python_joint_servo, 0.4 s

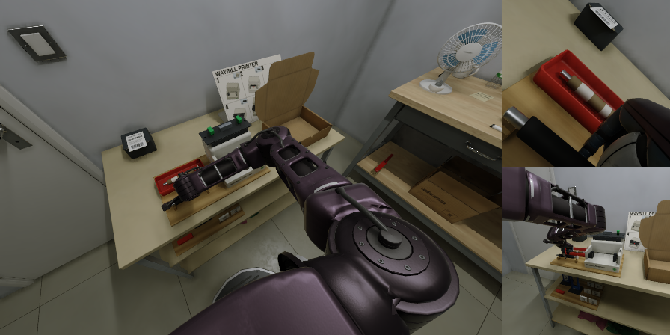R joints 70 21 -104 98 29 -70 92, 506 8 52, 0 0 -100, 100 5 0, 9, tips 13 23 104, 13 51 106, 5 37 57, -8 34 51, -17 33 47. Torso joints 714. Camera 116 -39 627, 53 -31 -79, -50 -86 0
arm.servo_j([1.226, 0.373, -1.811, 1.707, 0.501, -1.219, 1.610])
arm.gripper.move(0.009)
arm.move_thumb(0.013, 0.023, 0.104)
arm.move_index(0.013, 0.051, 0.106)
arm.move_middle(0.005, 0.037, 0.057)
arm.move_ring(-0.008, 0.034, 0.051)
arm.move_little(-0.017, 0.033, 0.047)
torso.move(0.714)

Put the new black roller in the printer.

arm.servo_j([1.491, 0.407, -1.836, 1.819, 0.746, -1.252, 1.593])
arm.gripper.move(0.000)
arm.move_thumb(0.014, 0.035, 0.102)
arm.move_index(0.015, 0.039, 0.102)
arm.move_middle(0.005, 0.037, 0.055)
arm.move_ring(-0.008, 0.034, 0.049)
arm.move_little(-0.017, 0.033, 0.044)
torso.move(0.715)
